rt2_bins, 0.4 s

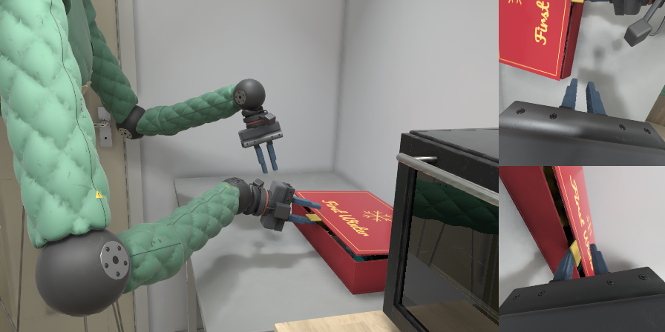R 671 -135 105, 96 -9 -27, 27 -3 96, 30. L 624 51 177, 23 -21 -95, -96 9 -26, 18. Base. Camera 199 -1071 506, 30 92 -26, 95 -31 1

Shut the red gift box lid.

0 127 128 116 127 123 128 185 128 128 128 128 128 128 213 128 128 128
